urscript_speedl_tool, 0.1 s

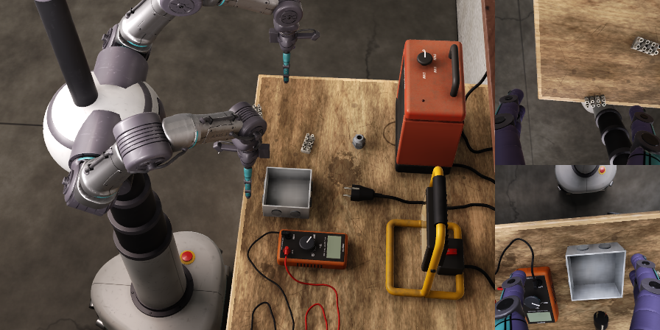R -74 1356 884, 0 100 0, 11 0 99, 83, tips 0 -50 96, 8 49 97, -8 49 97. L 11 1344 1169, 0 100 0, -11 0 -99, 83, tips 0 50 96, 8 -49 97, -8 -49 97. Camera 1492, -5 83 55, 100 6 0

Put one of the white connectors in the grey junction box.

speedl(in_tool([0.004, -0.002, 0.096, 0.00, 0.00, 0.00]), a=5) # right
rq_move(0) # right
set_thumb([0.000, 0.000, 0.000]) # right
set_index([0.000, 0.000, 0.000]) # right
set_middle([0.000, 0.000, 0.000]) # right
speedl(in_tool([-0.004, 0.000, 0.090, 0.00, 0.00, 0.00]), a=5) # left
rq_move(0) # left
set_thumb([0.000, 0.000, 0.000]) # left
set_index([0.000, 0.000, 0.000]) # left
set_middle([0.000, 0.000, 0.000]) # left
